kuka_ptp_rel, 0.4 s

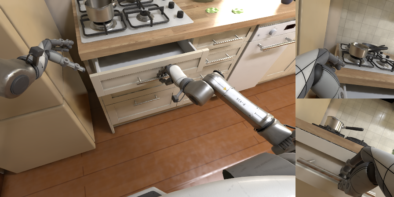R joints 4 45 -12 110 -160 26 -141, 624 -264 794, 58 27 -77, 80 0 60, 0, tips 17 43 134, 26 60 135, 6 56 134, -11 55 131. L joints 34 37 -16 118 -144 64 -105, 639 67 999, 31 -73 -62, -95 -24 -19, 104, tips 9 10 133, 25 -112 135, 7 -113 135, -11 -113 131. Torso joints 667. Camera 127 -25 1357, 57 -19 -80, -32 -95 0

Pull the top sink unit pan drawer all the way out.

R: PTP_REL {A1 -7.43, A2 -0.49, A3 3.75, A4 7.05, A5 1.42, A6 1.71, A7 -2.97}
L: PTP_REL {A1 -0.11, A2 0.02, A3 0.01, A4 0.13, A5 -0.06, A6 -0.02, A7 0.04}
